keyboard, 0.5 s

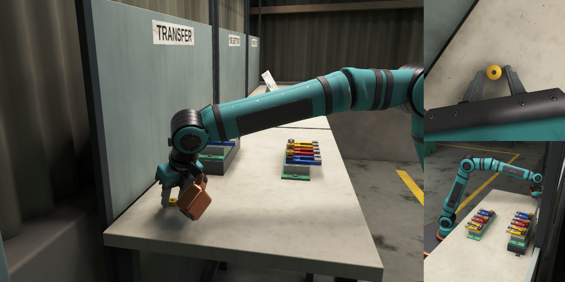R -110 388 836, -24 92 32, 80 0 60, 41. Base. Camera 406, 0 26 97, 100 2 0

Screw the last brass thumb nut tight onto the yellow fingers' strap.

> a1 f1 w2 k8 l6
